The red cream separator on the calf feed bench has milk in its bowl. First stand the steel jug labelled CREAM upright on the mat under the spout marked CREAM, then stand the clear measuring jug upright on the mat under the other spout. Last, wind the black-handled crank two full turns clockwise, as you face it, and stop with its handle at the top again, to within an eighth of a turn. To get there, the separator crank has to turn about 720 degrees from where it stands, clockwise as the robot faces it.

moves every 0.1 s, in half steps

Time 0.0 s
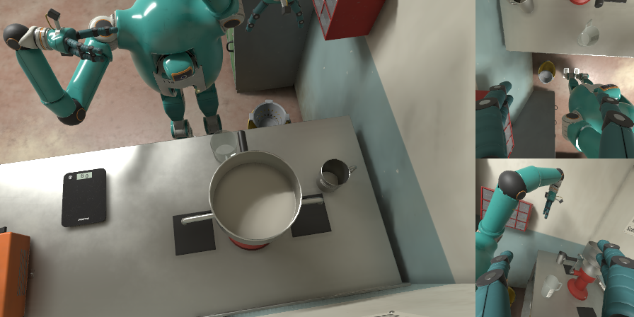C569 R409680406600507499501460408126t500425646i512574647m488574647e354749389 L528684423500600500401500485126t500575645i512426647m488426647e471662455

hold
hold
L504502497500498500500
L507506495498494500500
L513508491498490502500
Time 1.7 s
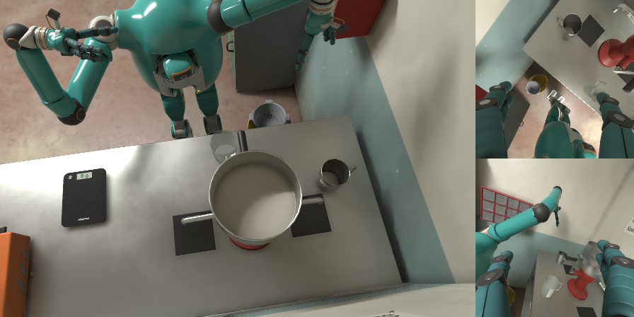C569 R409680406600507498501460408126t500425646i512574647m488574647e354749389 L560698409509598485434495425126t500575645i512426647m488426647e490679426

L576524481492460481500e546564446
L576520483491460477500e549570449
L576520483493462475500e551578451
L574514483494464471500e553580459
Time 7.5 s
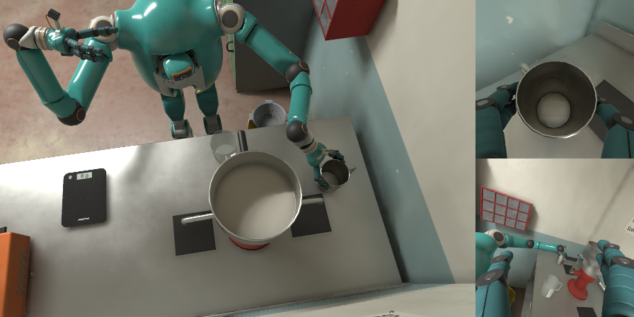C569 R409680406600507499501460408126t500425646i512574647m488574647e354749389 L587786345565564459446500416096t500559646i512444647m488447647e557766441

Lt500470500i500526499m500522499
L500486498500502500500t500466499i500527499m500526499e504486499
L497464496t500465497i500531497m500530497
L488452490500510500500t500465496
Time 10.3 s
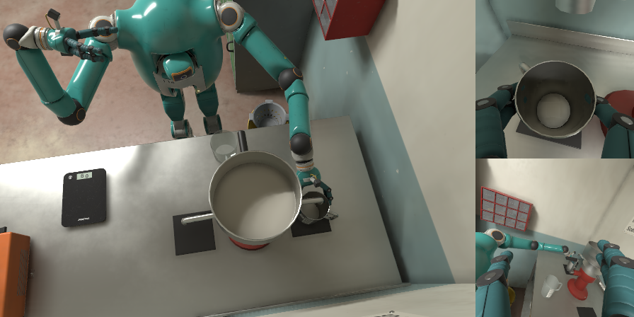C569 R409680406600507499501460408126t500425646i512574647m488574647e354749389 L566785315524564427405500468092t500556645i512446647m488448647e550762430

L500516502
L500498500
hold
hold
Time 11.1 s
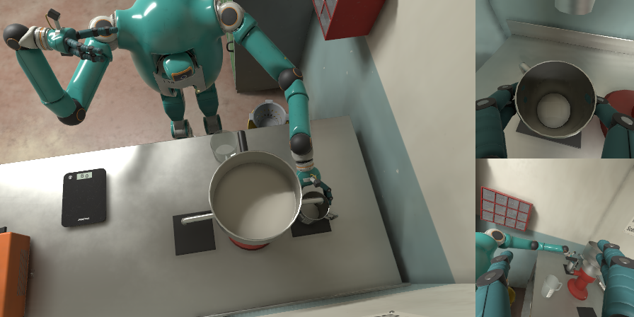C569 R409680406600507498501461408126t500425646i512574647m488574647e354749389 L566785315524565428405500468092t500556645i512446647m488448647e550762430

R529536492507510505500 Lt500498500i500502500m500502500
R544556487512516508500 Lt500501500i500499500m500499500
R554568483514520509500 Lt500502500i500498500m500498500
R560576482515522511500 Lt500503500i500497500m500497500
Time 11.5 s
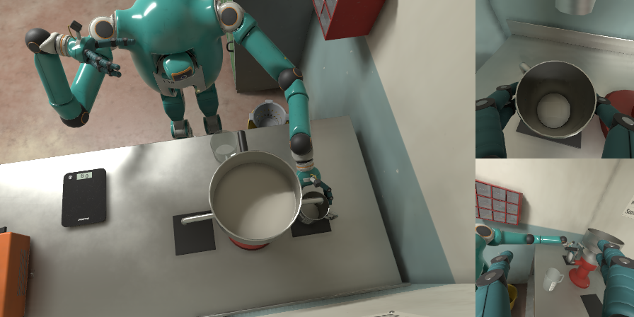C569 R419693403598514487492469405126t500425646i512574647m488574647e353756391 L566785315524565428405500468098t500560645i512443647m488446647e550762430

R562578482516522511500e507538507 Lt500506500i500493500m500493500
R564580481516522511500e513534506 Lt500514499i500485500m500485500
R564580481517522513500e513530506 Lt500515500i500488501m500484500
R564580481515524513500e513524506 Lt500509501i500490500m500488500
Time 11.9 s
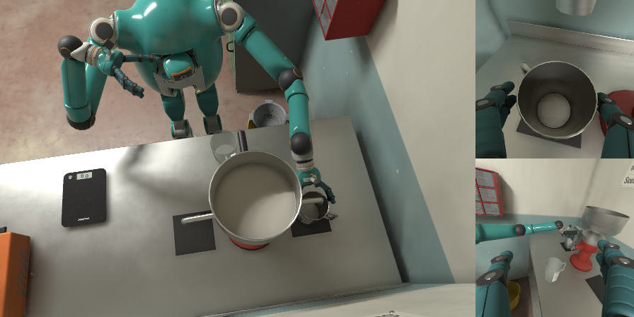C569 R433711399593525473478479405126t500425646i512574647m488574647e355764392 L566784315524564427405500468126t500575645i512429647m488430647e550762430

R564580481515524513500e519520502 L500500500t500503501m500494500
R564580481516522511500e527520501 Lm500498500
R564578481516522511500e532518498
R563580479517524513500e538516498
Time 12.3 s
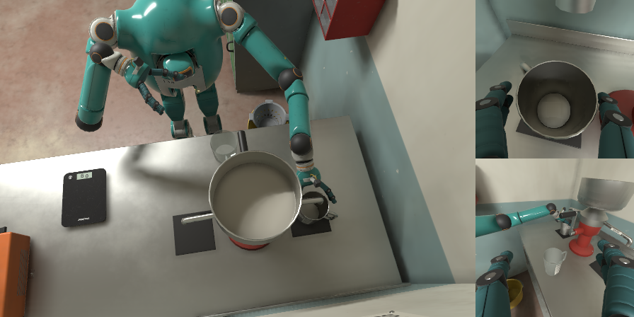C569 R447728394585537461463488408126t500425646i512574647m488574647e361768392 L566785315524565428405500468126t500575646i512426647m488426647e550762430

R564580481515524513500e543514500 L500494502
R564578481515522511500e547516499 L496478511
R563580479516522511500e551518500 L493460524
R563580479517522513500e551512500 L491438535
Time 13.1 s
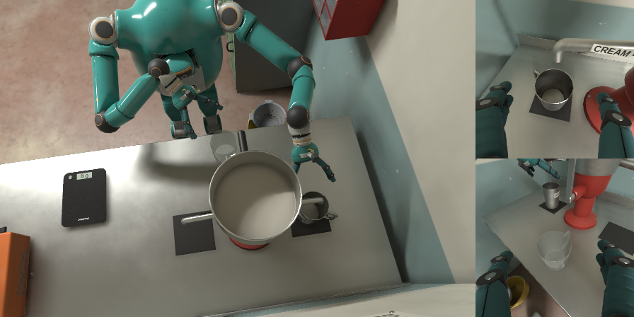C569 R472761386562559448437498423126t500425646i512574647m488574647e379769392 L560761329524564427405500469126t500575646i512426647m488426647e558755438

R538548486509514506500e525486495 L458430564504506501500
R529536490507510505500e519478492 L454430566504508501500
R519526494505506505500e513484495 L452430567504508501500
R510514498 L454430566504506501500
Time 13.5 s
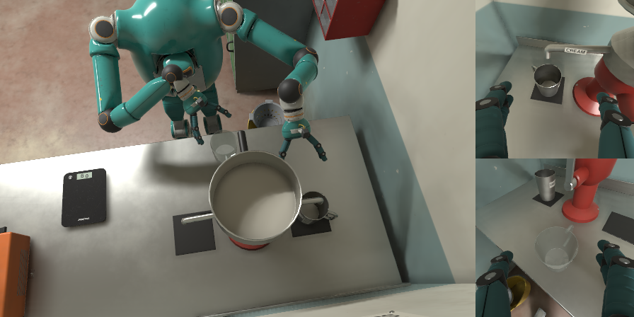C569 R478768384556564447432499427126t500425646i512574647m488574647e383766390 L550746344520566428404501474126t500575646i512426647m488426647e563749442

R504504499 L454430568505506503500
L452432567505506503500
L452432567504506501500
L445434562504508501500e500456498
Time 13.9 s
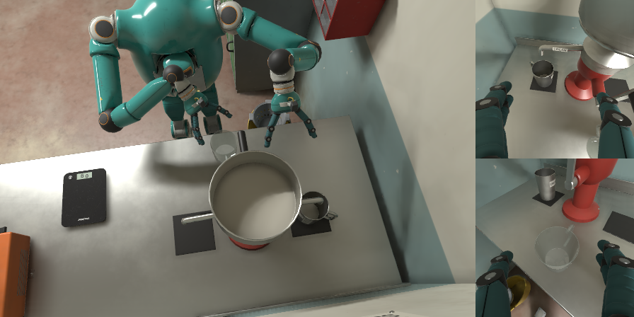C569 R478769384556564447432499427126t500425646i512574647m488574647e384766391 L539732358517568429403500478126t500575646i512426647m488426647e564742444

L436440556504508501500e500438502
L418456541504506501500e496428499
L407474527504506501500e485432489
L406490509e473456469
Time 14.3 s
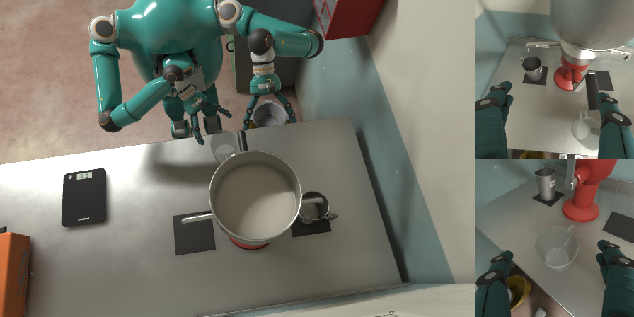C569 R478768384556564447432499427126t500425646i512574647m488574647e384766391 L522723366513570430402501482126t500575646i512426647m488426647e563728443

L412500497502504502500e467470460
L423506493502504502500e470476463
L436504494502504502500e473482469
L450504496
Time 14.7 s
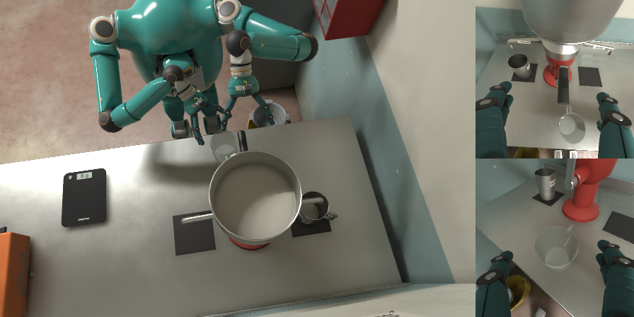C569 R478769384556564447432499427126t500425646i512574647m488574647e383766391 L506725365511572431401500484126t500575646i512426647m488426647e556723435

L465502497
L483502497500502500500
hold
hold
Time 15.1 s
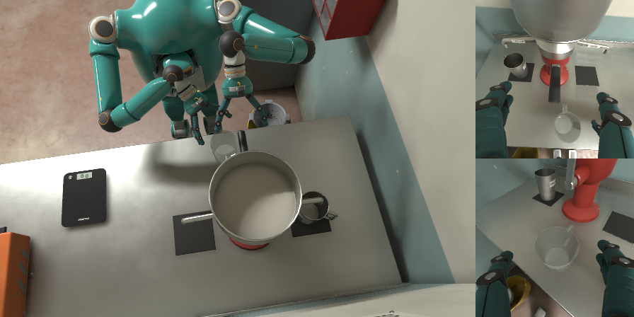C569 R478769384556564447432499427126t500425646i512574647m488574647e383766391 L503725364510572431401500485126t500575646i512426647m488426647e554723432

L500500502
R502502498
R507518493500502500500 L500500500
R515536485
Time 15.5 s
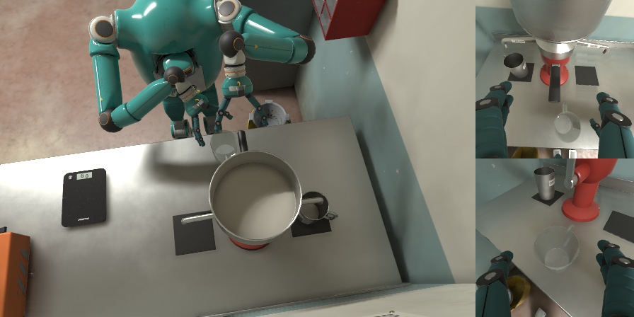C569 R479771383555564447431499427126t500425646i512574647m488574647e384767391 L503725365510572431401500485126t500575646i512426647m488426647e554723432

R522548477
R523554473
R522554475502500498500
R518546480
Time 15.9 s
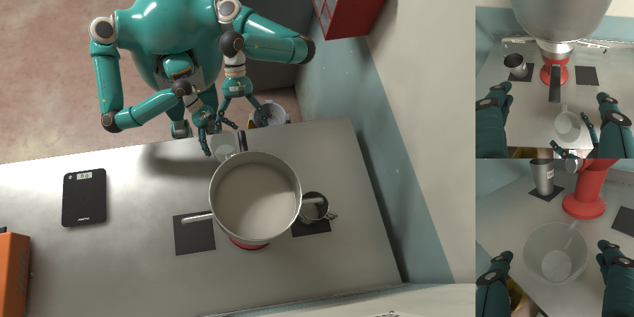C569 R484782377556564447431500428126t500425646i512574647m488574647e383772393 L503725365510572431401500485126t500575646i512426647m488426647e554723432

R515536485500500500500
R512526487
R505514493
hold
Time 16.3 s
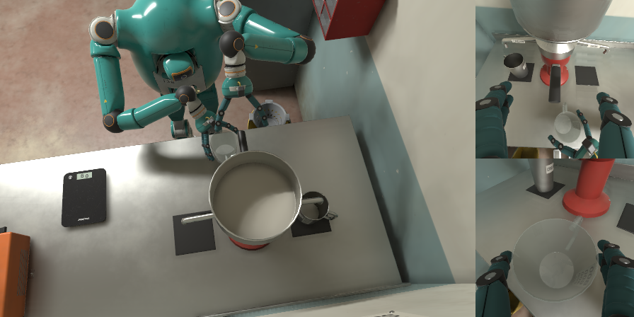C569 R486787375555564447431500428126t500425646i512574647m488574647e384774394 L503725365510572431401500485126t500575646i512426647m488426647e554723432

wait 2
Rt500504500i500496500m500496500
Rt500512500i500488500m500488500
R500500500
Rt500510499i500490499m500490499
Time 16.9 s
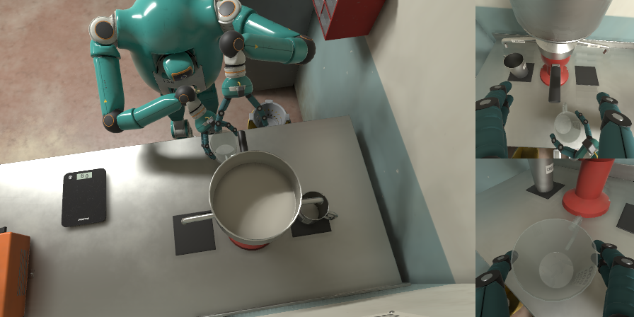C569 R486787375555564447431500428111t500435646i512563647m488563647e383774394 L503725365510572431401500485126t500575646i512426647m488426647e554723432

Rt500507500i500489500m500489500
Rt500506500i500489500m500489500
Rt500506500i500488500m500488500
Rt500501501i500499500m500498500
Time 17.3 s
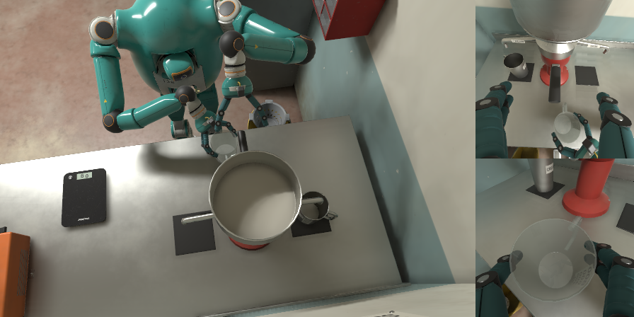C569 R486787375555564447431500428095t500441645i512552647m488554647e384774394 L503725365510572431401500485126t500575646i512426647m488426647e554723432

Rt500508502i500495501m500494501
Rt500519502i500489501m500488501
R500496500t500522501i500485500m500484500
R499478496500502500500t500522500i500480499m500479499
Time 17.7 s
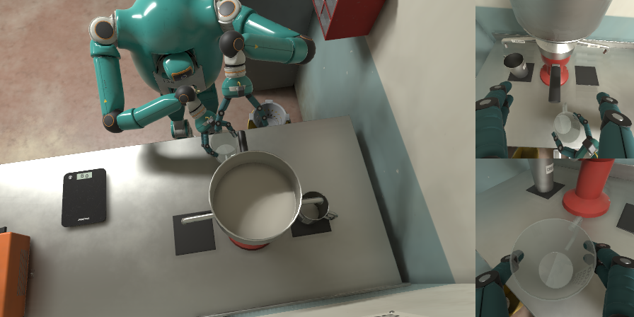C569 R486787375555564447431500428093t500442646i512552647m488553647e384774394 L503725365510572431401500485126t500575646i512426647m488426647e554723432

R495458487500504500500t500525499m500478499
R480460461500508500500m500479499
R464474432500512500500e476486493
R455490415500516500500
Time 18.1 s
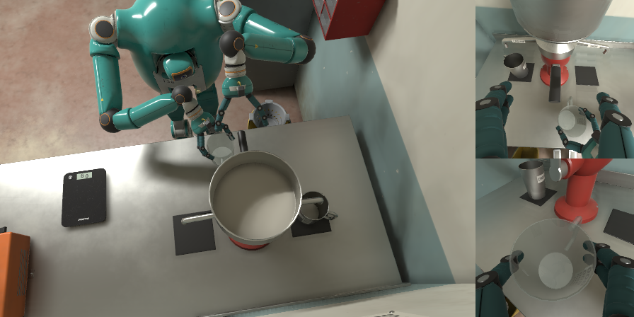C569 R482779367552564444427500432093t500442646i512551647m488552647e382769392 L503725365510572431401500485126t500575646i512426647m488426647e554723432

R453498407500518500500
R453500407500518500500
R453502407498520500500
R453502407498520500500
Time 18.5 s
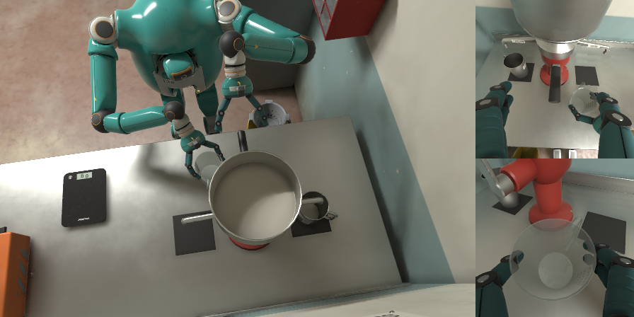C569 R471779347544564438418500442093t500442646i512551647m488553647e376767391 L503725365510572431401500485126t500575646i512426647m488426647e554723432

R453502407500518500500
R451500406500518500500
R451500406498518500500e495492497
R453502407498518500500
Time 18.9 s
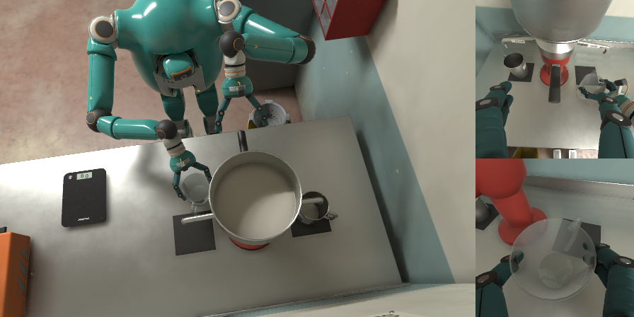C569 R461779326535564432411500454093t500442646i512551647m488553647e373764390 L503725365510572431401500485126t500575646i512426647m488426647e554723432

R455504409500518500500
R466500413500516498500
R480504418498512500500
R498508431498506500500
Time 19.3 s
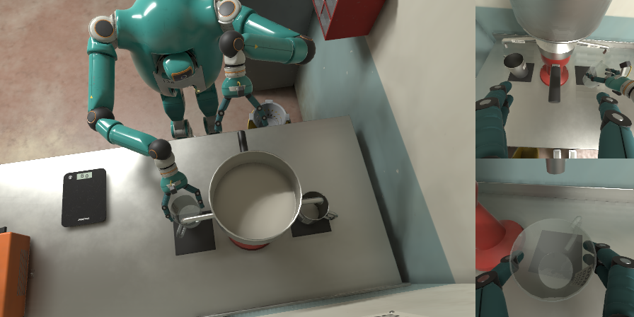C569 R454780307528564429407500464093t500442646i512551647m488553647e376761389 L503725365510572431401500485126t500575646i512426647m488426647e554723432

R513508444
R515516464
R510522480500502500500
hold
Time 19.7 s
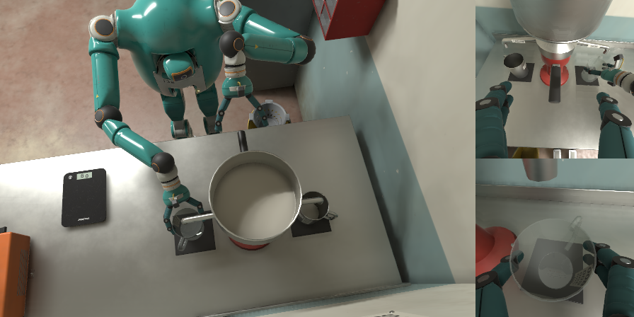C569 R456784298527564428406500465093t500442646i512551647m488553647e384758388 L503725365510572431401500485126t500575646i512426647m488426647e554723432

R502504498
hold
R500502502
hold
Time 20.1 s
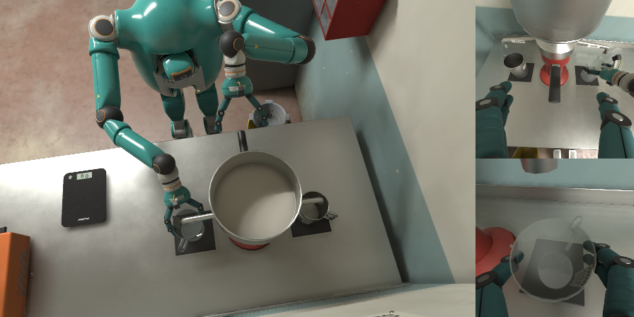C569 R456784298527564428406500466093t500442646i512551647m488553647e385758388 L503725365510572431401500485126t500575646i512426647m488426647e554723432

R498504500
R500508500
R500512500
R500512502
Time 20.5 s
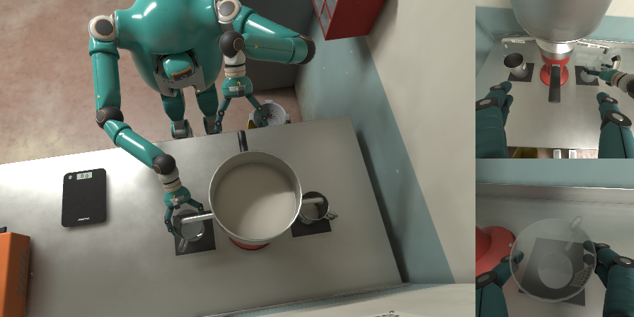C569 R456785298527564428406500466093t500442646i512551647m488553647e384759389 L503725365510572431401500485126t500575646i512426647m488426647e554723432

R500512500
R500500500500500500500
R500496500
hold
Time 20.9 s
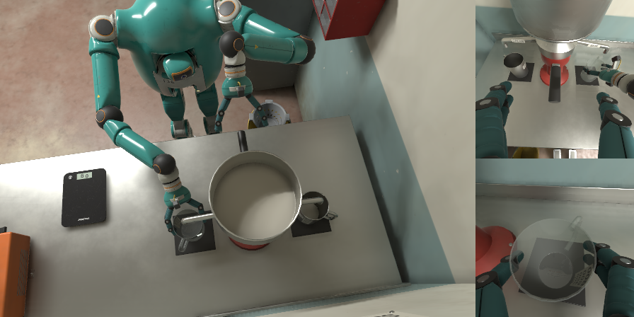C569 R456785298527564428406500466093t500442646i512551647m488553647e384759389 L503725365510572431401500485126t500575646i512426647m488426647e554723432

R500498500
hold
hold
R500498500t500519501i500484500m500483500 Lt500496500i500503500m500503500
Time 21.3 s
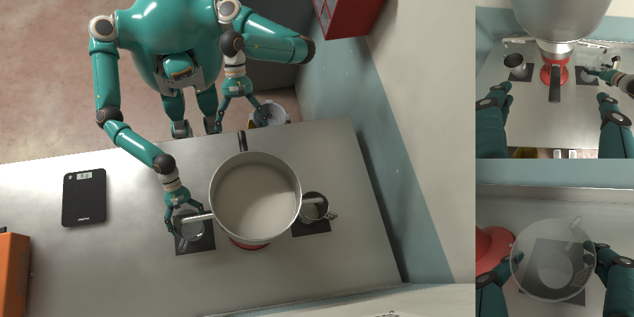C569 R456785298527564428406500466093t500442646i512551647m488553647e384759389 L503725365510572431401500485126t500575646i512426647m488426647e554723432

Rt500507500i500494500m500494500 Lt500488500i500512500m500512500
R500498500t500499500i500501500m500501500
Rt500498500i500502500m500502500 Lt500490499i500510499m500510499
Rt500498500i500503500m500503500 Lt500493499i500510499m500510499
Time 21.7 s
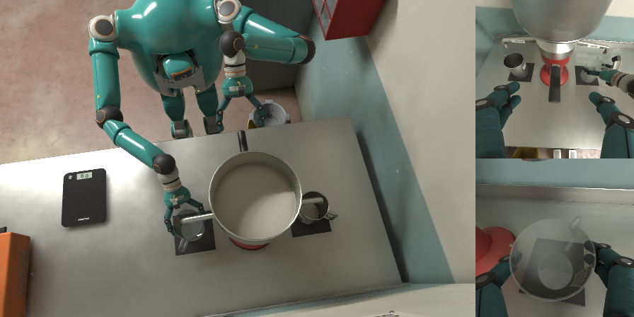C569 R456785298527564428406500466097t500439645i512553647m488554646e384759389 L503725365510572431401500485105t500562646i512440647m488440647e554723432

Rt500497500i500504500m500504500 L500500500t500494500i500511500m500511500
Rt500491500i500512500m500511500 Lt500494500i500512500m500512500
Rt500488501i500514501m500513501 Lt500494500i500513500m500512500
Ri500513501m500512501 Lt500493500i500510500m500511500
